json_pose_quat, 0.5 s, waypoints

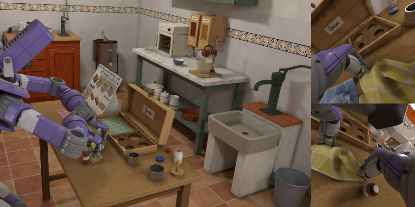R 450 -154 36, 0 0 -100, 95 -32 0, 0, tips 15 39 125, 22 50 126, 2 47 125, -13 47 121. L 539 -23 24, 0 0 -100, -100 -2 0, 0, tips 15 -40 125, 22 -54 127, 2 -49 125, -12 -47 121. Base. Camera -39 -1528 877, 48 80 -35, 87 -49 8
{"right": {"position": [0.450, -0.154, 0.036], "rotation": [0.000, -0.813, -0.583, -0.002], "gripper": 0.000, "thumb": [0.015, 0.039, 0.125], "index": [0.022, 0.050, 0.126], "middle": [0.002, 0.047, 0.125], "ring": [-0.013, 0.047, 0.121]}, "left": {"position": [0.539, -0.023, 0.024], "rotation": [0.000, -0.714, 0.700, -0.002], "gripper": 0.000, "thumb": [0.015, -0.040, 0.125], "index": [0.022, -0.054, 0.127], "middle": [0.002, -0.049, 0.125], "ring": [-0.012, -0.047, 0.121]}, "base": [0.000, 0.000, 0.000]}

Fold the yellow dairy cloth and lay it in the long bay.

{"right": {"position": [0.456, -0.162, 0.054], "rotation": [0.001, -0.796, -0.606, -0.002], "thumb": [0.019, 0.074, 0.107], "index": [0.018, 0.029, 0.116], "middle": [0.005, 0.038, 0.120]}, "left": {"position": [0.525, -0.024, 0.042], "rotation": [-0.001, -0.715, 0.699, -0.002], "thumb": [0.019, -0.076, 0.108], "index": [0.019, -0.031, 0.116], "middle": [0.005, -0.039, 0.120]}}
